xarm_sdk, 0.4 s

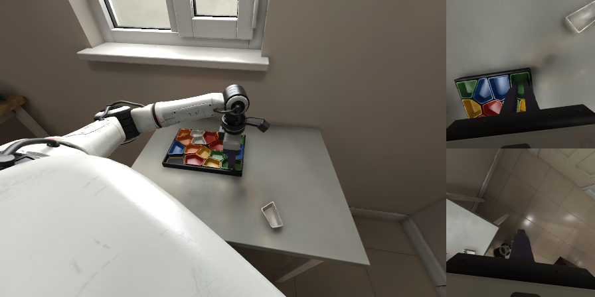R 430 -330 262, 1 0 -100, -59 -81 0, 0. L 452 280 32, 0 0 -100, -86 -52 0, 16. Base. Head 40 46. Camera 132 52 517, 53 45 -72, 64 -77 0
right.set_servo_cartesian([430.2, -330.3, 262.2, -179.9, -0.3, -35.9])
right.set_gripper_position(0)
left.set_servo_cartesian([452.0, 279.5, 31.6, -179.9, 0.1, -58.8])
left.set_gripper_position(106)
base.move(0.0, 0.0, 0.0)
head.move(40.0, 46.0)

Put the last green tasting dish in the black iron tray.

right.set_servo_cartesian([430.1, -330.3, 262.2, -179.8, -0.3, -36.0])
left.set_servo_cartesian([451.6, 279.4, 27.9, -179.9, 0.1, -58.3])
left.set_gripper_position(53)
base.move(0.2, 0.1, 0.0)
head.move(39.9, 46.0)
